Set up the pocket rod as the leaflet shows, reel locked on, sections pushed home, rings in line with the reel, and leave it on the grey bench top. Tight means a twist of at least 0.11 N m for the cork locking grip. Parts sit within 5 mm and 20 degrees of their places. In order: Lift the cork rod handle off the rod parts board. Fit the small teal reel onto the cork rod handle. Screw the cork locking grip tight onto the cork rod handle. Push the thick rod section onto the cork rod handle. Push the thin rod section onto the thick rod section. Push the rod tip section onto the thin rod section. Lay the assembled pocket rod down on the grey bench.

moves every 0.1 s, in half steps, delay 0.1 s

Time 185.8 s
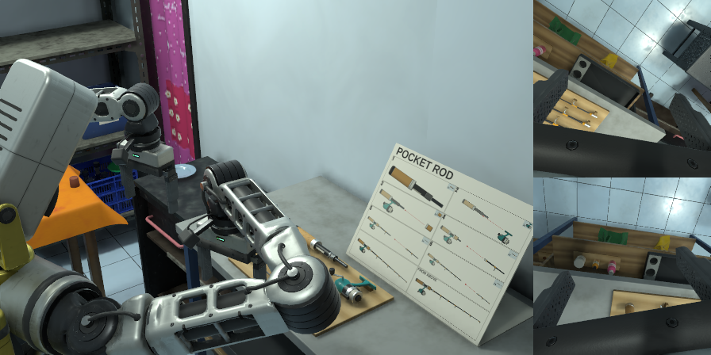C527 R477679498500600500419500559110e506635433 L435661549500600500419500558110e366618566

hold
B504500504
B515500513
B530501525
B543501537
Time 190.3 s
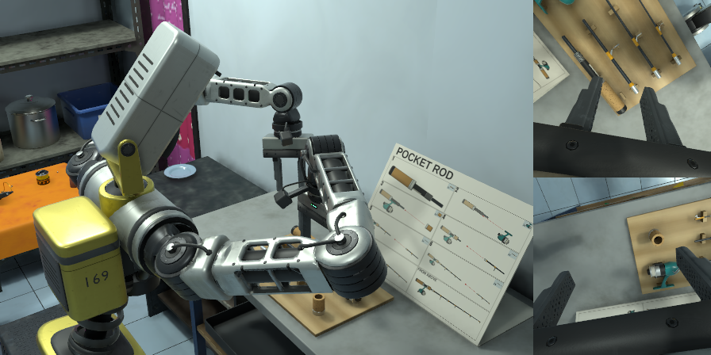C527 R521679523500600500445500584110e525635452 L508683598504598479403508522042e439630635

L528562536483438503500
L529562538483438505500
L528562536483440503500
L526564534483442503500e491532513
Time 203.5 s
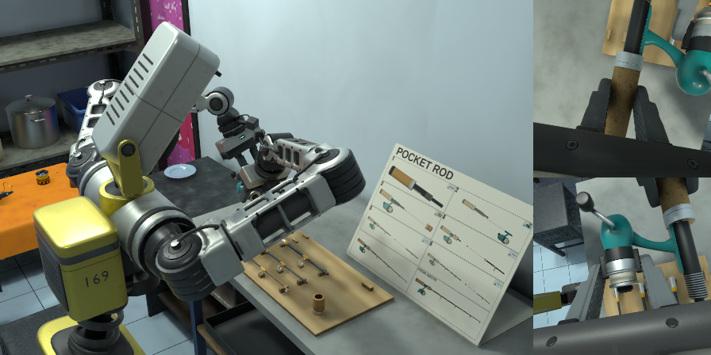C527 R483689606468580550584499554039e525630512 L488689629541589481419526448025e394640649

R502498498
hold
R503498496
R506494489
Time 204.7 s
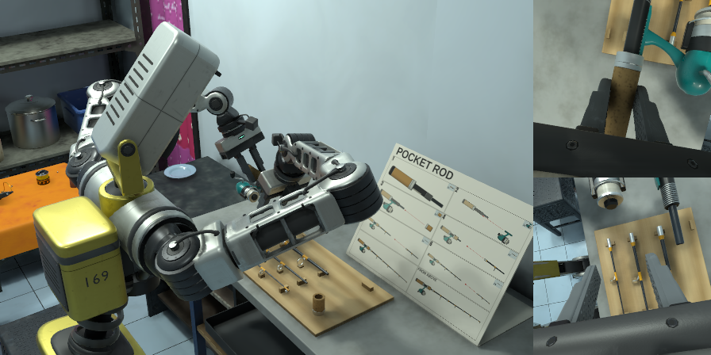C527 R497687584473586543584500554050e529628493 L488689629541589480418526448025e394640649

R548564410471500482500e499492465
R550564410471500482500e500498467
R550562410471500482500e501502472
R548562410471498482500e501502474
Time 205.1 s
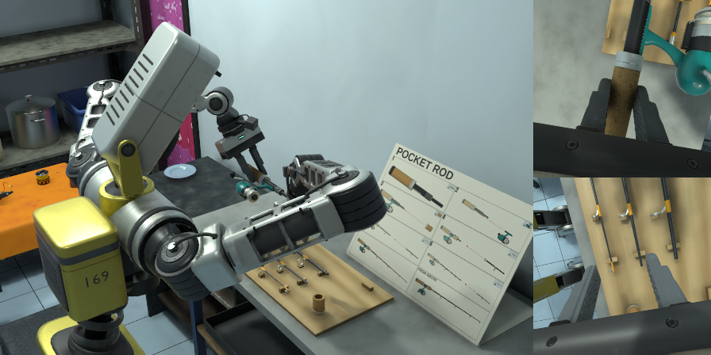C527 R508700564486596523584500554050e529627484 L488689629541589480418526448025e394640649

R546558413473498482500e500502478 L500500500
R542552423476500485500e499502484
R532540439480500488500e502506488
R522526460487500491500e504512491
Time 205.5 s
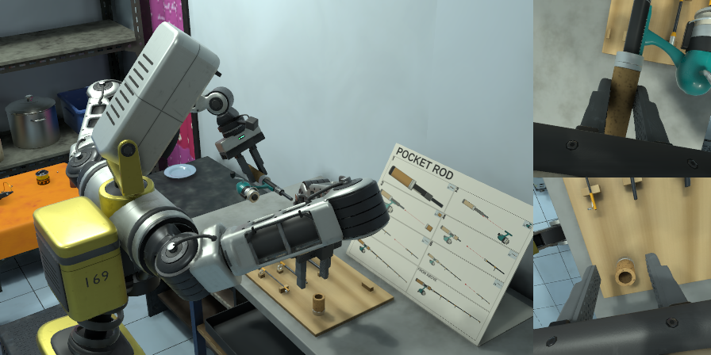C527 R517713546497600505584500555050e530628479 L488689629541589481418526448025e394640649

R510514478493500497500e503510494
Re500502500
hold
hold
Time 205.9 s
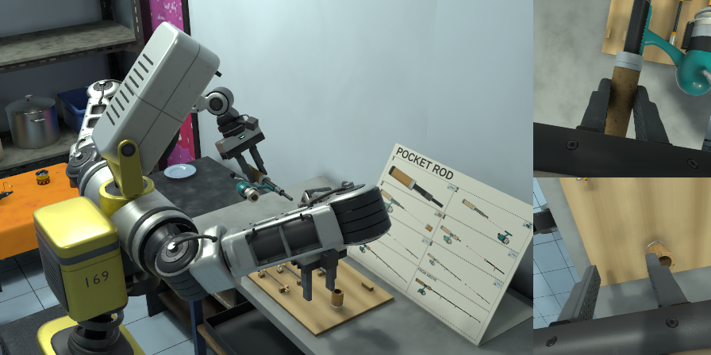C527 R519715542500600500584500555050e530630477 L488689629541589481418526448025e394640649

hold
R511500504
R525500509
R538500514
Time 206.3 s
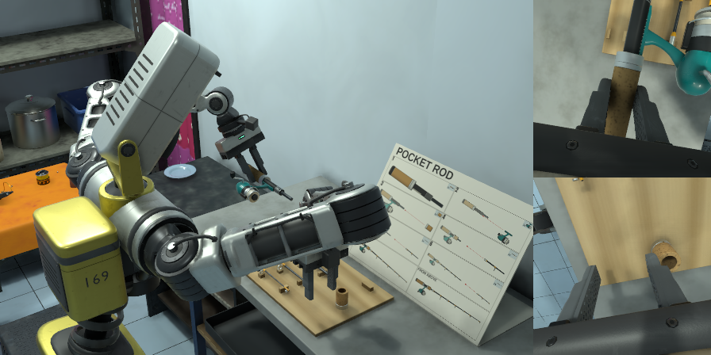C527 R521715543500600500584500555050e530630478 L488689629541589481418526448025e394640649

R546500517
R540500514500500498500
R529500510
R515500505
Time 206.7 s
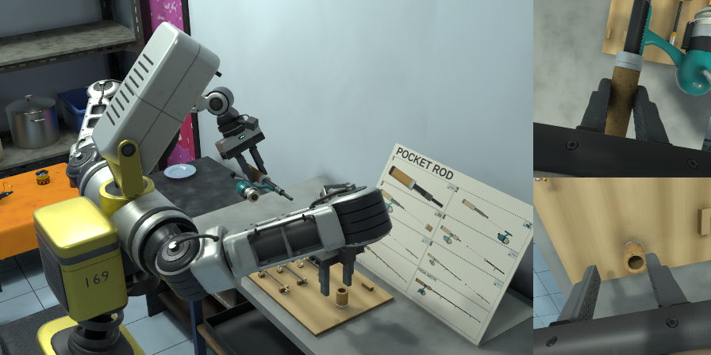C527 R530715546500600500584500555050e531632479 L488689629541589481418526448025e394640649

hold
hold
hold
R504516503
R509534504
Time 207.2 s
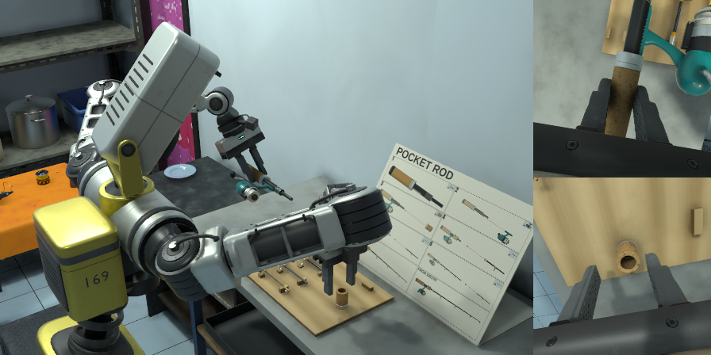C527 R531715546500600500584500555050e531632480 L488689629541589481418526448025e394640649

R509544504
R506544503
R502536500500500500500e509534506
R500526500e508532500
